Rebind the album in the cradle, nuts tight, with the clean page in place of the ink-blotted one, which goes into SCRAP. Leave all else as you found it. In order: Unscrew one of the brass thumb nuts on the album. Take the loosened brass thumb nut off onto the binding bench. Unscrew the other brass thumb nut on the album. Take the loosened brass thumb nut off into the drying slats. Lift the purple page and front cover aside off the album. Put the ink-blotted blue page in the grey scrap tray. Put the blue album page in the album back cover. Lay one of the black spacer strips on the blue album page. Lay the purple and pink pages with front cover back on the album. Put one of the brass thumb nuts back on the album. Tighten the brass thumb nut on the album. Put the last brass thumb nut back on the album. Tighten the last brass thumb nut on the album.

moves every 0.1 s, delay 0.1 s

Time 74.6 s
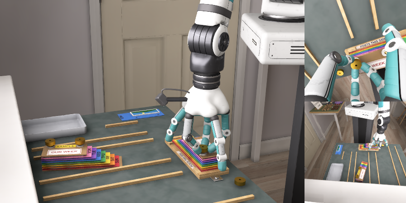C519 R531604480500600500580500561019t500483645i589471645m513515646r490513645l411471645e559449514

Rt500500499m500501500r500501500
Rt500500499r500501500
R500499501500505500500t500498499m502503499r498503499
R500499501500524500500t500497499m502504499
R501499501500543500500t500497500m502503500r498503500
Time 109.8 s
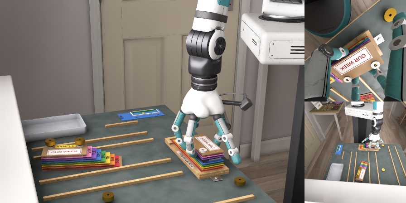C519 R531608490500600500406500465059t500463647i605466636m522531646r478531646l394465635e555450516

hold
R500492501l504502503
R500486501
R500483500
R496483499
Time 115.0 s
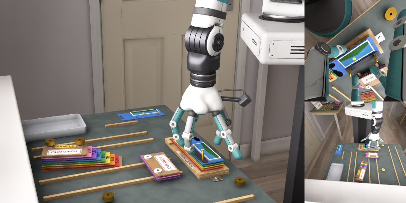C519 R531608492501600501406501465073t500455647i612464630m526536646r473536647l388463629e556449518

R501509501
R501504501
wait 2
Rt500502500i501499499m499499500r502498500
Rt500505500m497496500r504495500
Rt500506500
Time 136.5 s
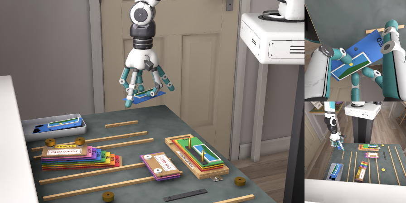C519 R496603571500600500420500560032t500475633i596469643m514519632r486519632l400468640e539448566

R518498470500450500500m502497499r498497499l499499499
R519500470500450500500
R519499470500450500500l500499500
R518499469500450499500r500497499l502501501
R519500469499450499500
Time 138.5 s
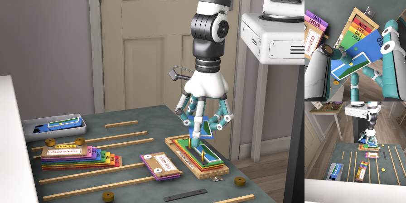C519 R536601501500600501600500508033t500475632i595469643m515519632r485519633l409470644e560443525

R509505487499489500500
R504503495
Rm499498499r501498499
R501499501
R501499501500500500500
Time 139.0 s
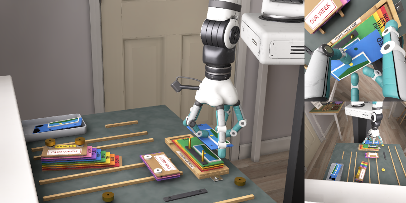C519 R540603494500600500594500534033t500475632i595469643m515519632r485519633l409470644e562444520

hold
hold
R495501500
R490502499
R488503499
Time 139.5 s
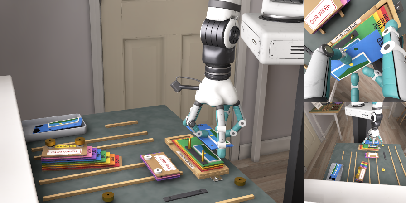C519 R539603494500600500594500534033t500475632i595469643m515519633r485519633l409470644e561445520

R489502500
R495503500
R499504500
R500504501
R501503501
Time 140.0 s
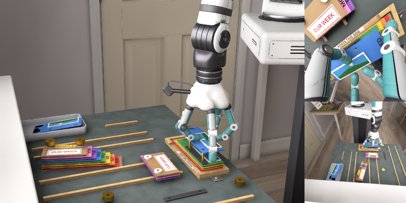C519 R535606493500600500594500534033t500475632i595469643m515519633r485519633l409470644e558447519

R501502501
R501502501
Rm498498498r502498498
R500501501
hold
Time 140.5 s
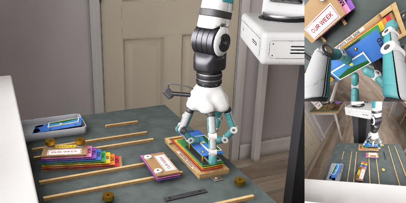C519 R535607494500600500594500534033t500476632i595469643m515520633r485520633l409470644e557448518

R501501501
R501505501
R501510501
R501510501
R501507501t500503498i504499497m500498499r500498499
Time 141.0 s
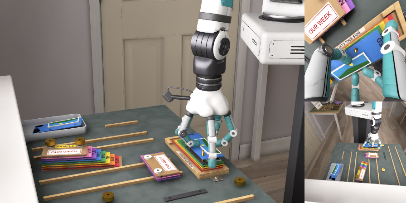C519 R535610494500600500594500534032t500476632i595469643m514520632r486520632l409470644e555450516

R501503501t500501500i502499499m500499500r500499500
Rt500499500i501500500m500501500r500501500
Rm501501500r499501500
Rt500499500
Rt500497500i505498496m502503500r498503500l494498497
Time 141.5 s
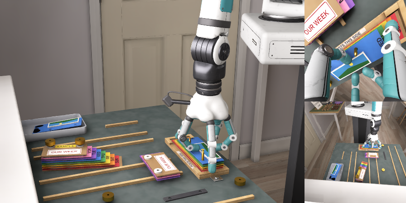C519 R535612494500600500594500534034t500475632i595469643m514520632r486520632l409470644e554452515

Rt500497500i510497493m502503500r498503500l488497493
Rt500497500i514495490l487496492
Rl488496492
Ri506498495l491497494
Ri506498495l493498494
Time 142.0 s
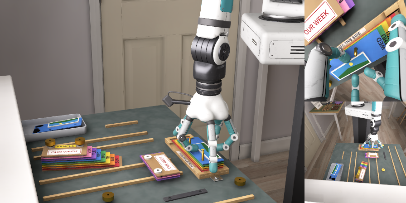C519 R535612494500600500594500534041t500471632i606466636m516523632r484523632l396466636e554452515

Ri506498495l495499496
hold
R500498500l496499496
R500492500l498499498
R501484501
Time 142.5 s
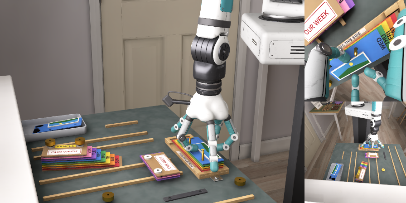C519 R535612494500600500594500534041t500471632i612464630m516523632r483523632l388464630e554452515

R501479501
R500478499500503500500t500502500m500499500r500499500
R498484494500516500500t500505500m498496500r502496500
R496493489500531500500
R495498487500541500500t500504500m497496500r503496500
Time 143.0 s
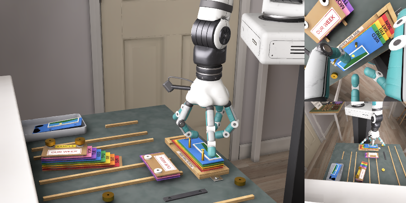C519 R534603492500600500597500524038t500473632i611464630m516522632r484522632l387463629e559445520

R495499488500547500500t500504500m497496500r503496500
R496500489500549500500t500501499i501500499m499499499r501499499l501500500
R496500488500550500500t500499500m499500500r501500500l500500499
R495500488500550500500t500499500r501500500l500500499
R495499488500549500500t500502499i501500499m499498499r501498499l499500499
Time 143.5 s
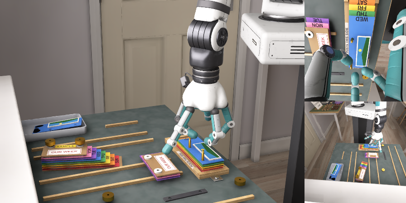C519 R531603485500600500580500440029t500477632i611464631m513518632r487518632l390464632e559447517

R496500488500549500500t500500501i502499498m500499501r500499501l496499497
R496500488499550501500m501500500r499500500
R495500488499550501500t500502499i501499499m499499499r501498499l498499498
R495499488500550500500t500501500i502499498m500500501r501500500l498499498
R495499488500550499500t500502499i501500499m499498499r501499499l501500501
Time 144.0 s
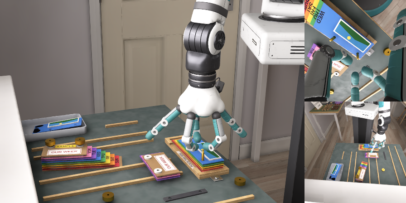C519 R528603478499600500497500400027t500478632i611464631m513517632r487517632l388464630e558449514

R496500488500549500500t500502499i497501503m498497499r502498499l504502504
R496500488500549500500t500500501i501500499m500500501r500500501l500500499
R496500488499550500500
R495500488500550500500m501501501l497499497
R495499488500549500500l498499498
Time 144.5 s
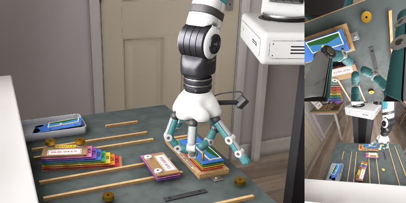C519 R525603471500600500417500445025t500479632i612464630m512516633r488516632l391464632e557452511

R496499488500549501500
R496500488500550501500l496499496
R495500488500550500500
R495500489499549500500
R496501489499549500500
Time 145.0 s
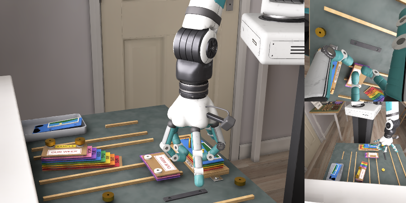C519 R522604463500600501407500536025t500479633i613463629m512517633r488517633l390464632e556455508

R496502488500548500500
R496504488500539500500
R496507488500528501500
R497510492500515501500
R499512496500505500500
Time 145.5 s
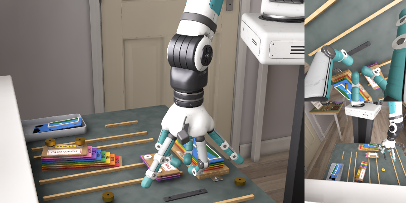C519 R519606456500600500460500592025t500479633i613463629m512517633r488517633l390464632e555460504

R500508499
hold
hold
hold
hold
R501506501
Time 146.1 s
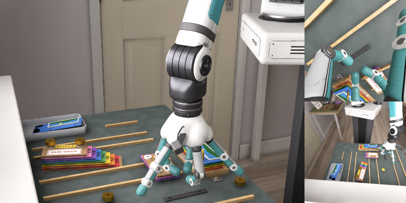C519 R519610455500600500464500593025t500479633i613463629m512517633r488517633l390464632e553463502

R501515501
R501520501
R501521501
R501517502
R501510502
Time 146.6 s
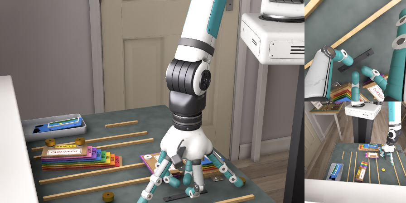C519 R519618455500600501464500593025t500479633i613463629m512517633r488517633l390464632e551469499

R501504501
hold
Rm500501500
Rt500501500m499499500r501499500l497499497
Rt500505500m497496500r503496500
hold
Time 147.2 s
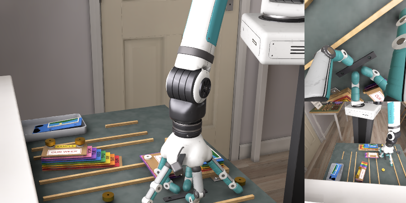C519 R519621455500600500464500593024t500480632i613463629m512516632r489516632l390464632e550471498

Rt500504500m497496500r502496500
Rt500504500m497496500r502496500
Rt500504501r502496501
Rt500499500m500500501r500500501
Rt500501498i498501502m499499498r501499498l499499499
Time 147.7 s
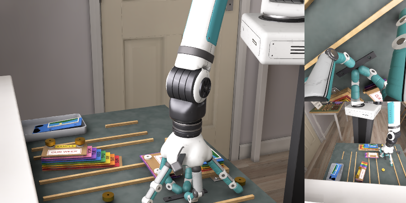C519 R519621455500600500464500593013t500485633i613463629m508512633r492512633l390464632e550471498

R501501501t500502497i494502505m499498497r501498497l501500501
R501497501m499498498r501498498l503501503
R501494501t500503499i494502505m499498499l504502503
R501492501i494502505l504501503
R500492501i494502505l504501503
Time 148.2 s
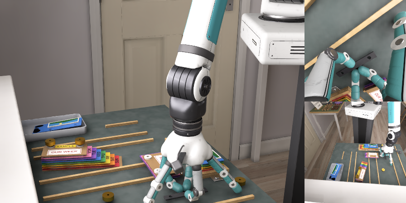C519 R519620455500600500464500593013t500485632i606466635m508512632r492512632l394466635e551470498

Ri494502504m500498499l505502504
hold
hold
R501492500i498500501
R501485500500499500500
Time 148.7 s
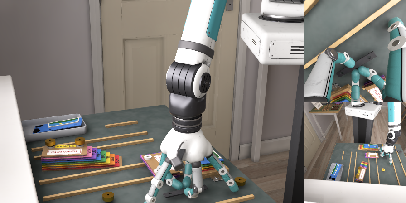C519 R519618455500600501464500593013t500485632i599468640m508512632r492512632l399468639e551469499

R501480501500493500500
R501477502500485500500
R502474507500474500500
R504474514500464500500
R506483524499458500500
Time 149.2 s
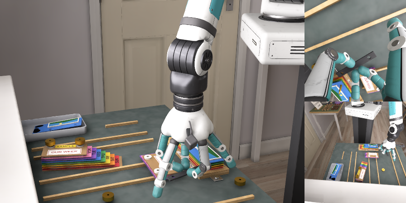C519 R520606457500600500437500578013t500485632i598468640m508512632r492512632l399468639e554461503

R509492532500454500500m500497499r500497499
R510497536500453500500
R509499537500453500500
R509500537501454500500
R509500534501458500500
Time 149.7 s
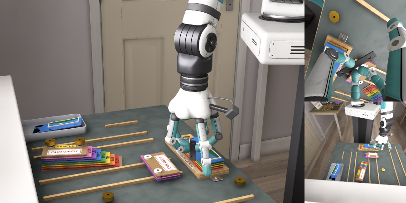C519 R524603475500600500400500501012t500485633i598468640m508511632r492511632l399468639e556452513

R507501526500472500500
R505502517500487500500
R503502508m501498499r499498499
hold
hold
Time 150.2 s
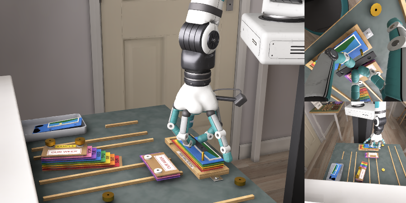C519 R527604485500600500406500466012t500485633i598468640m508511632r492511632l399468639e556449517

hold
R501500504
R502500507500499500500
R503500507
R502501506
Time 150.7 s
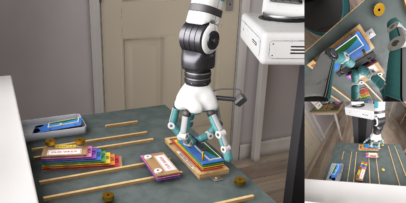C519 R527604487500600500406500465013t500485633i598468640m508511632r492511632l399468639e556449517

R501503504
R501504502
R501504501
R501504501
R501503501
